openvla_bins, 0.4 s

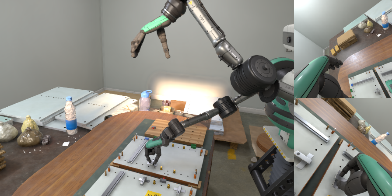R 26 304 1069, -1 94 34, -93 -13 34, 2, tips 15 35 124, 16 58 125, 7 45 63, -11 43 56, -22 42 51. L 16 -157 796, -2 94 33, 99 7 -15, 96, tips 15 12 123, 21 -106 124, 4 -106 125, -13 -107 122, -28 -104 102. Base. Camera 884, 2 -94 -33

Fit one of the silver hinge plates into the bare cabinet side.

128 129 129 126 134 125 0 128 128 128 128 128 128 128 128 128 128 128 128 128 128 128 128 128 128 128 128 128 255 128 128 128 128 128 128 128 128 128 128 128 128 128 128 128 128 128 128
